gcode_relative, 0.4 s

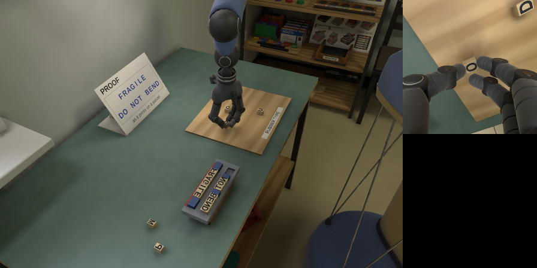R 601 -290 55, -1 -2 -100, -91 -41 2, 9, tips 0 -18 175, 15 19 178, -15 9 175. Camera 782 595 797, -7 -75 -66, -99 14 -4

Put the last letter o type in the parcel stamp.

G91 G1 X4.0 Y24.6 Z41.1 A-1.6 B1.5 C17.0 S0.0
